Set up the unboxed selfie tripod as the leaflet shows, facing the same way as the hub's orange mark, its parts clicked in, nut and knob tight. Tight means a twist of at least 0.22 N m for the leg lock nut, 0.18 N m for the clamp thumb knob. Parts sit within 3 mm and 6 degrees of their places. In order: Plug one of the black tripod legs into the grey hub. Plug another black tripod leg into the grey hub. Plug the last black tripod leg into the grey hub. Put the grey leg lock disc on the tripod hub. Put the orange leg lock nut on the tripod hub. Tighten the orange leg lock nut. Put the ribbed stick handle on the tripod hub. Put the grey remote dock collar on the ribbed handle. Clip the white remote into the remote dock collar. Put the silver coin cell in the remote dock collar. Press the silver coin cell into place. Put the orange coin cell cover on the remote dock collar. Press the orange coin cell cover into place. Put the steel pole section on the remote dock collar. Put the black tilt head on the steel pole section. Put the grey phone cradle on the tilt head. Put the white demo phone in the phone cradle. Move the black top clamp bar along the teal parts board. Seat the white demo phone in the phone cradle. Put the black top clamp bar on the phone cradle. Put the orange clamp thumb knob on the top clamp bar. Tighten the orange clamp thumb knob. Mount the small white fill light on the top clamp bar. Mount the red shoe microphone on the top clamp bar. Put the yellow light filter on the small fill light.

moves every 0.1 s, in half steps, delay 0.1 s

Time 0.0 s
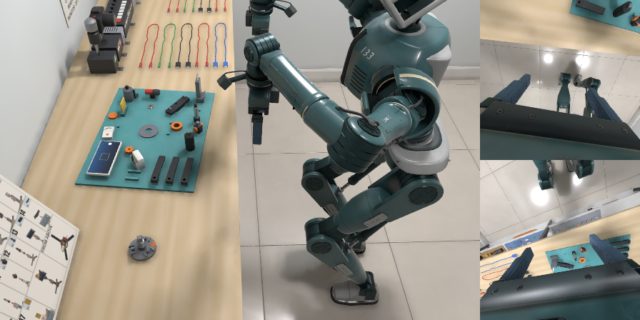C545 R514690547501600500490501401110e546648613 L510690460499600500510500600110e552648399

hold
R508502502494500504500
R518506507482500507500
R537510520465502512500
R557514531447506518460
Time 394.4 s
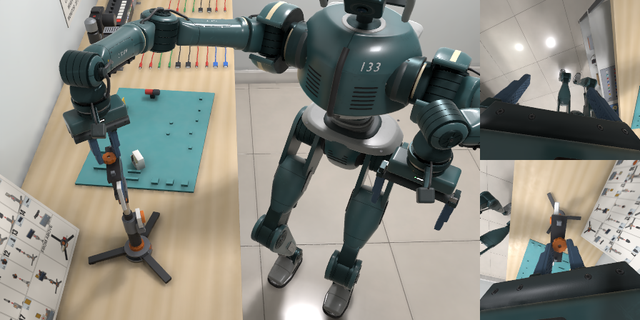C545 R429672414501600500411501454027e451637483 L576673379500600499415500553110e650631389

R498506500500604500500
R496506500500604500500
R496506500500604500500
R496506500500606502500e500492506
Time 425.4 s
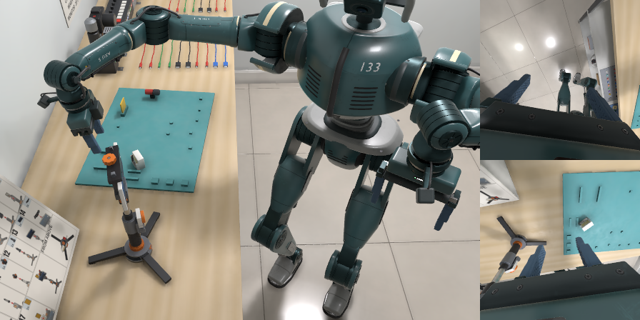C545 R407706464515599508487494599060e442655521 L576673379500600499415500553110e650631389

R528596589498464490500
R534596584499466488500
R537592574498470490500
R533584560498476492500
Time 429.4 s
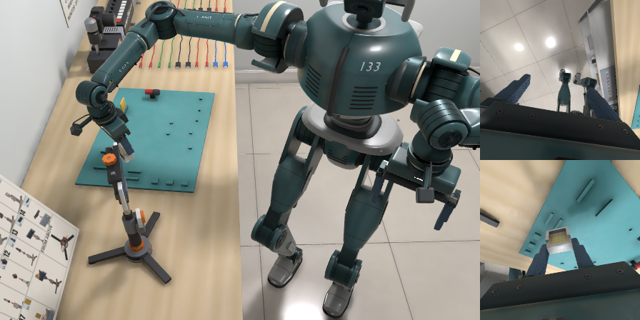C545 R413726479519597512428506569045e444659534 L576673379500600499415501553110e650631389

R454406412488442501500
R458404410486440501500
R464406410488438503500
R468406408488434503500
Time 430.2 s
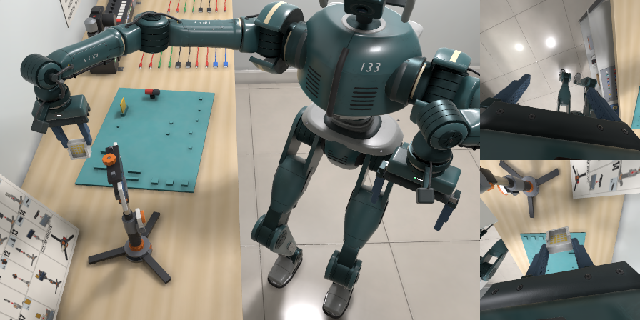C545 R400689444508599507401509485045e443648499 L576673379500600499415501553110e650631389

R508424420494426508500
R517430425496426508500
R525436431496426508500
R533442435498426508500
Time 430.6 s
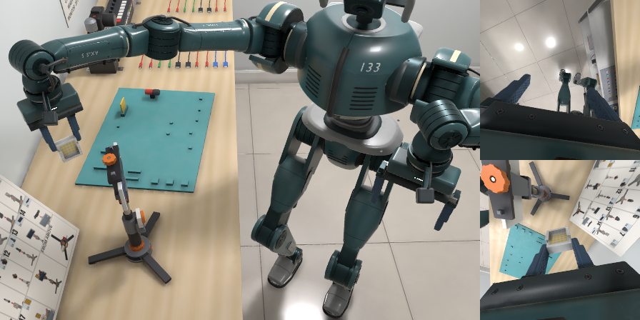C545 R403673427500600504423503436045e453639478 L576673379500600499415501553110e650631389

R541448438498428508500
R551454440500428508500
R561458445502428510500
R566464451502430510500
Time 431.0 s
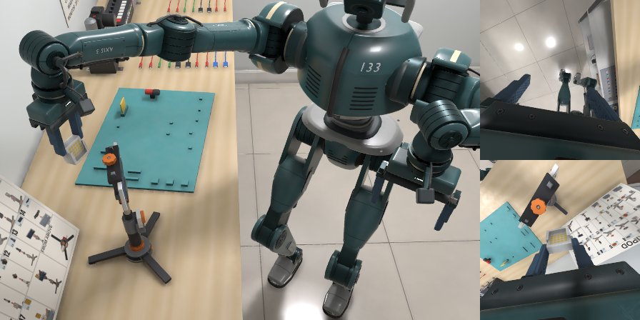C545 R413662414493600501467498406045e462633467 L576673379500600499415501553110e650631389

R572472457502432508500
R572484463502438508500
R559500473502452506500
R539516484502470504500
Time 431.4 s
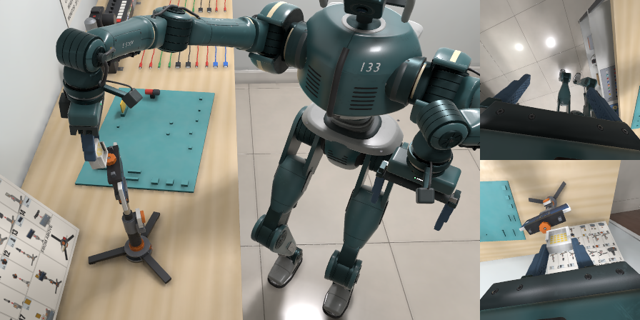C545 R427657405486599497515499401045e460630472 L576673379500600499415500553110e650631389

R520522493502486500500
R508520498
hold
R500504500500500500500
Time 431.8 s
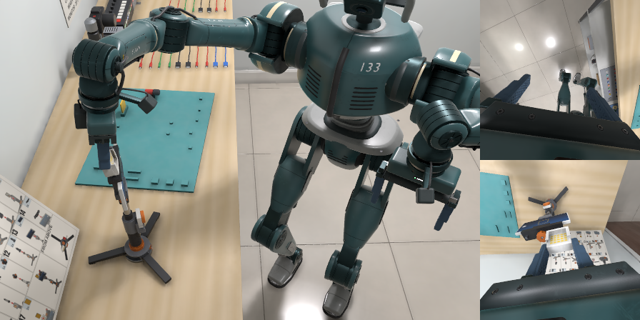C545 R431661404486599497524500403045e458632474 L576673379500600499415500553110e650631389

hold
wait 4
R502502500
R506504500500498500500
R508508500
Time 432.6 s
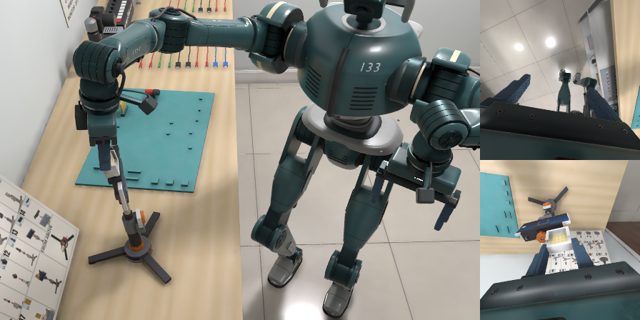C545 R432662404485599497525500403045e458632474 L576673379500600499415500553110e650631389

R504508500
R500508500
R496508500
R496508500
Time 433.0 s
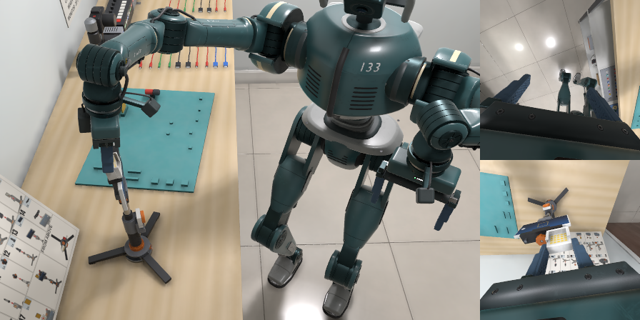C545 R432664404486599497525500403045e457633475 L576673379500600499415500553110e650631389

R496506502
R496506502
R498508502
R500512504500500500500
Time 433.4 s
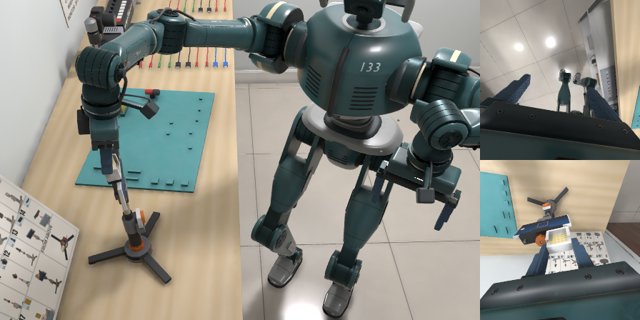C545 R432665404486599496525500403045e456634475 L576673379500600499415500553110e650631389

R500514504
R498514504
R498516506
R498518506
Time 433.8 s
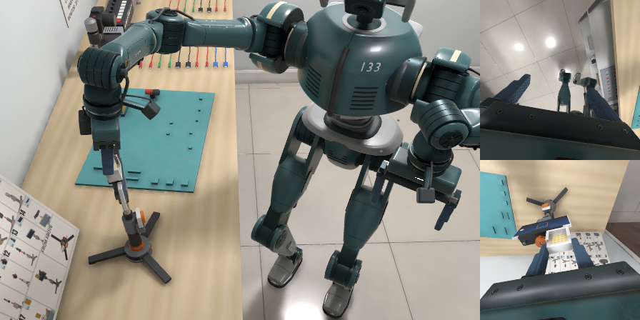C545 R432665404485599495525499403045e455634476 L576673379500600499415500553110e650631389

R496520506
R494522506
R494524508
R494528508
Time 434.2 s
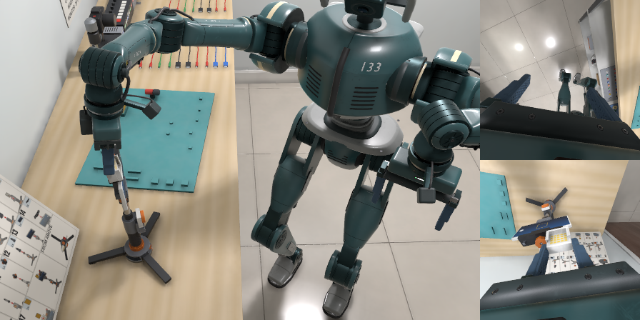C545 R432666405485599494525498403045e455635477 L576673379500600499415500553110e650631389

R496498498502500500500
hold
hold
hold
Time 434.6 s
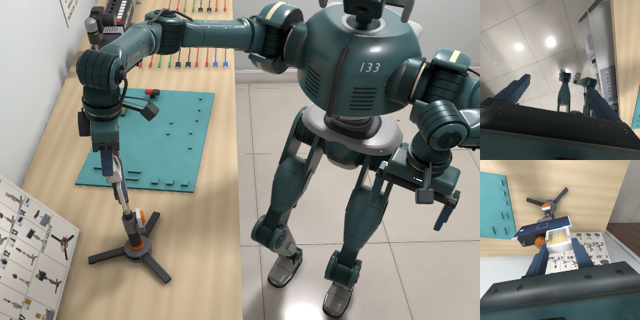C545 R431666405486599495525499403045e455635477 L576673379500600499415501553110e650631389

hold
hold
R500496500502500500513
hold
R502498500
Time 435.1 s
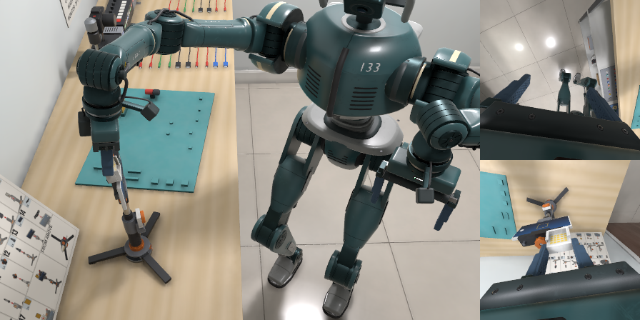C545 R432666405486599496525500403052e455634476 L576673379500600499415501553110e650631389

hold
R500498500
R502488500
R502478506500504500500
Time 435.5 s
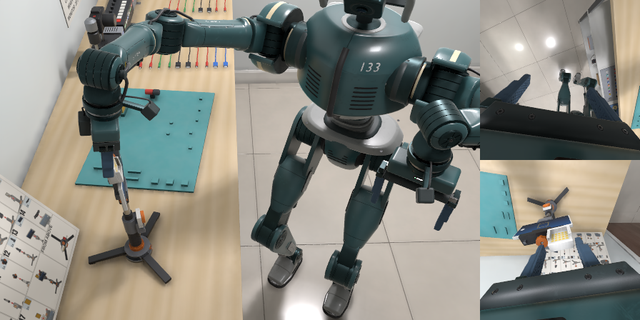C545 R432666405486599496525500403058e455634476 L576673379500600499415501553110e650631389

R497472518498510500500
R488478540496522498500
R475494569496538496500
R466514593494552496500
